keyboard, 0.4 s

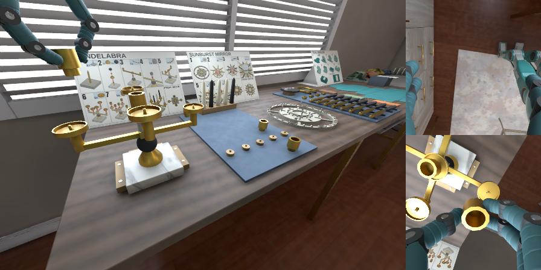R -218 7 272, 0 100 0, -54 0 -84, 21, tips 0 -19 144, 12 19 146, -12 19 146. L -452 -118 -257, 0 100 0, 83 0 56, 126, tips 0 75 145, 12 -74 147, -12 -74 147. Base. Head -34 30. Camera 278, 0 50 87, 100 0 0

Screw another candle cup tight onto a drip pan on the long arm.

R> a30 f48 s18 q13 x15
